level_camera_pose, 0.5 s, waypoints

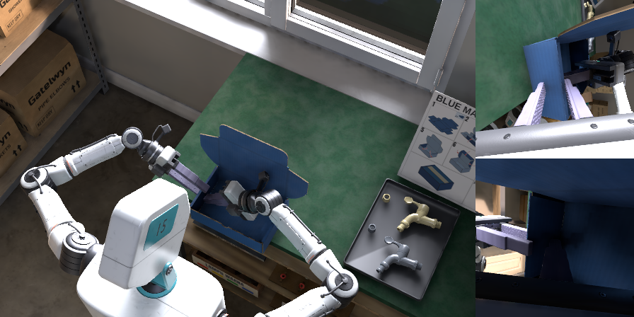R -149 1782 958, -69 61 39, 53 79 -30, 0. L -169 1749 972, 77 48 -42, 42 -88 -23, 40. Base. Camera 2549, -3 85 53, 100 3 0
R463945489431561539553579470000 L458937493577548458542412477040 B500500500

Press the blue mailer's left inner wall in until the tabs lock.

R462947490430560539553580470000 L461945491577547457541412477040
